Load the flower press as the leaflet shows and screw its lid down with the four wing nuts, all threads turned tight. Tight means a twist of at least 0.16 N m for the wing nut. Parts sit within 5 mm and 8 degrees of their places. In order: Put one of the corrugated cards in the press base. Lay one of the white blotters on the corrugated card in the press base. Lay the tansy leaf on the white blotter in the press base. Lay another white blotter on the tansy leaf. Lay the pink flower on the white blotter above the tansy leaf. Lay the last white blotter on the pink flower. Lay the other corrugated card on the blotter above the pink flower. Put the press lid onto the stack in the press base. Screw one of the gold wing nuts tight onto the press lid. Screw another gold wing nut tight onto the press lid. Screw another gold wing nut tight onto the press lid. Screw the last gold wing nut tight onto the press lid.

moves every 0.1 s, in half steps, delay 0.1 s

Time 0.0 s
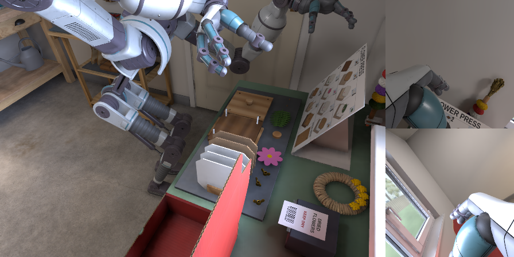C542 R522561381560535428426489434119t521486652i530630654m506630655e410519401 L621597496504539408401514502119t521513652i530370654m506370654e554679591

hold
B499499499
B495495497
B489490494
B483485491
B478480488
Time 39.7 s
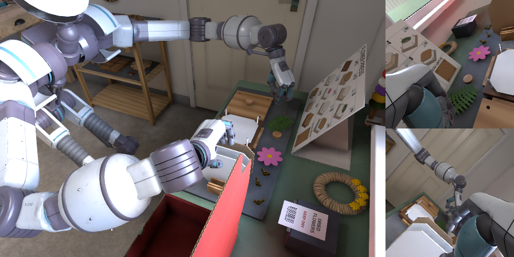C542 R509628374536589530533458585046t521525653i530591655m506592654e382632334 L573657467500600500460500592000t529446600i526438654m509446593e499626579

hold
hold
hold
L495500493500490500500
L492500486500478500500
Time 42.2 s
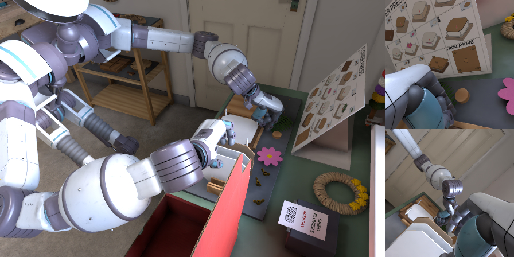C542 R509628374536589530533458585046t521525653i530591655m506592654e382632334 L560671443500600500401500485000t529446600i526439654m509446593e504633550

hold
L501500497
L500502496e502494499
L500502496497500499500
hold
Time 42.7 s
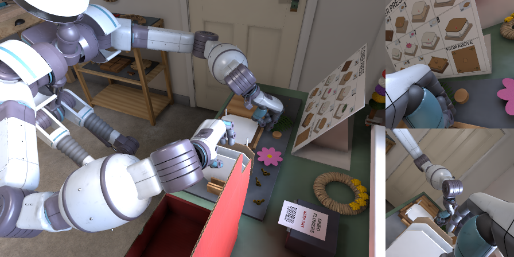C542 R509628374536589530533458585046t521525653i530591655m506592654e382632334 L560671443500600500401500485000t529446600i526439654m509446593e504633549

hold
L504500500
L509500501
L513500501
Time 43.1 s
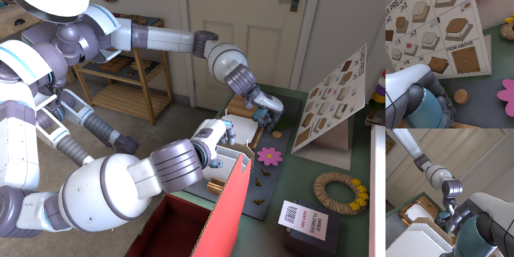C542 R509628374536589530533458585046t521525653i530591655m506592654e382632334 L561671442501600499401500485000t529446600i526439654m509446593e504632550

L514500503
L514500503
L513500501
L513500501
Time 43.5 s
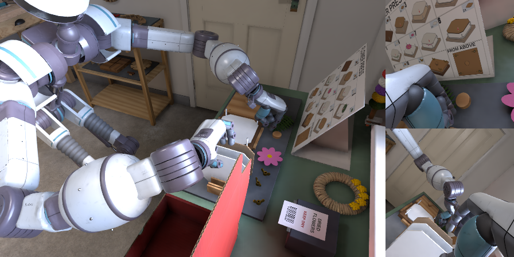C542 R509628374536589530533458585046t521525653i530591655m506592654e382632334 L563671443500600499401500485000t529446600i526440654m509446593e504632549

L513500501
L514502503
L512502504i500501500
L512502504
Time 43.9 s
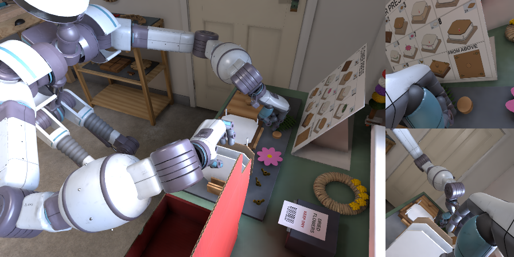C542 R509628374536589530533458585046t521525653i530591655m506592654e382632334 L566671443500600499401500485000t529446600i526440654m509446593e504632549

L511500502
L509500501
L504498500i500501500
L497484499
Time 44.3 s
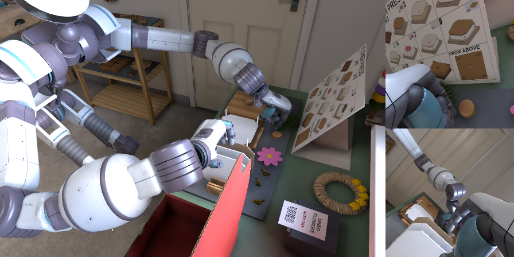C542 R509628374536589530533458585046t521525653i530591655m506592654e382632334 L568671444500600499401500485000t529446600i526441653m509446593e505632549

L494466500i499500500
L493450505500510500500e504472516
L499448513500524500500
L500456523500542500500
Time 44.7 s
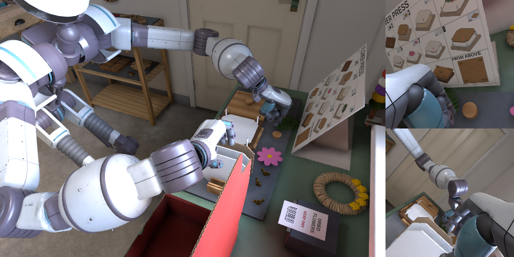C542 R509628374536589530533458585046t521525653i530591655m506592654e382632334 L567664444501600499401501490000t529446600i526440654m509446593e505629550

L499472530500554500500
L500478532500560500500
L499480530498558501500e487486572
L499484524498546501500
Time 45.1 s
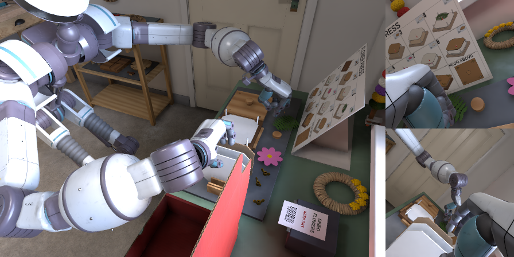C542 R509628374536589530533458585046t521525653i530591655m506592654e382632335 L567658450501600500403501526000t529446600i526440654m509446593e504626562

L500488517498532501500
L498496507499516503500
L501498502
hold
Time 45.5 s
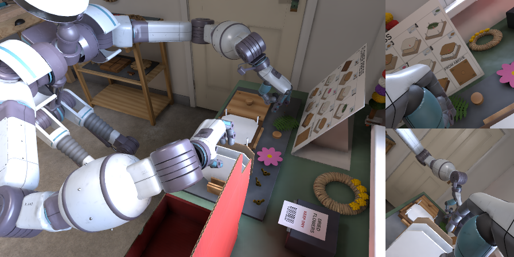C542 R509628374536589530533458585046t521525653i530591655m506592654e382632335 L567656453500600500410501544000t529446600i526440654m509446593e502624570

L500500500500500500500
hold
Lt500499502i500497501m500500501
Lt499502521i498481504m499499513
Lt496522547i499458505m498486539
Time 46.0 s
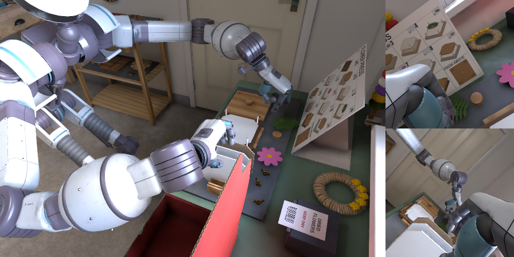C542 R509628374536589530533458585046t521525653i530591655m506592654e382632335 L567656453500600500410501544000t529446600i526439654m509445593e502624570

Lt492551551i502447502m497450557
Lt494564532i503453498m498434548
Lt497545509i505473496m499445522
Lt499523498i504481496m500472503
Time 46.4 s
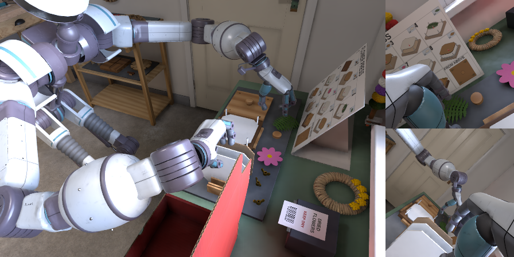C542 R509628374536589530533458585046t521525653i530591655m506592654e382632334 L567656453500600500410500544071t522489655i526389658m506405651e502624570

Lt499509498m500484499
hold
hold
hold
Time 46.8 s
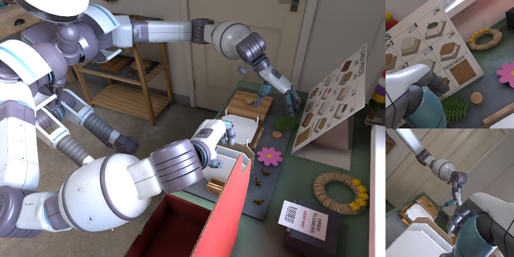C542 R509628374536589530533458585046t521525653i530591655m506592654e382632334 L567656453500600500410500544119t521512652i530372654m505372655e502624570

hold
L503500501500504500500t500492502i500504501m500503500
L506502500500508500500t500488502i500507501m500507500
L511502500501514502500t500486501i500510500m500510500
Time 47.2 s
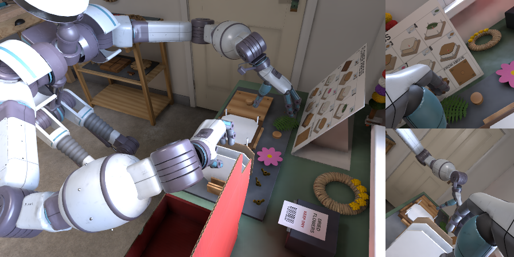C542 R509628374536589530533458585046t521525653i530591655m506592654e382632334 L567656453500600500411500546117t521510653i530375655m505371655e502624570

L515502499501518504500t500495500i500506499m500511500
L521500498503524503500t500498500m500505500
L525502497503530503500t500498500i500498499m500505500
L525502497503534503500i500501500m500504500
